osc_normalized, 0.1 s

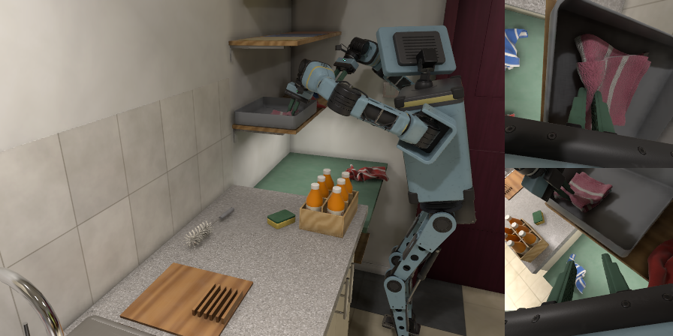R 440 -59 1356, 41 53 -74, 79 -61 0, 39. L 572 174 1251, 38 0 -93, 93 1 38, 10. Base. Camera 1 1819 1659, 39 -85 -36, -91 -41 -2

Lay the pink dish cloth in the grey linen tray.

[0.000, 0.000, 0.000, 0.000, 0.000, 0.000, 0.29, -0.006, -0.001, -0.018, -0.003, 0.009, 0.003, 0.90, 0.000, 0.000, 0.000]
